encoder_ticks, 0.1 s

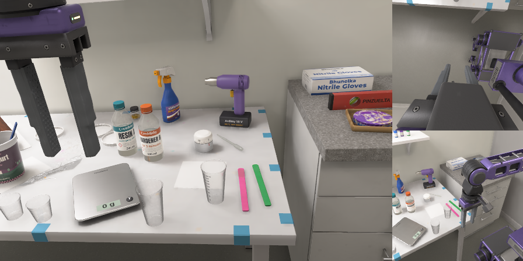R joints -75 15 4 82 -2 83 78, 126 470 380, 2 0 -100, 1 -100 0, 36. Torso joints 71. Camera -146 278 532, 88 17 -44, 15 -99 -8
1200,2222,2093,2978,2026,2992,2933,36,71

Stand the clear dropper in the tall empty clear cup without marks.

1230,2216,2083,3015,2013,2951,2874,36,71
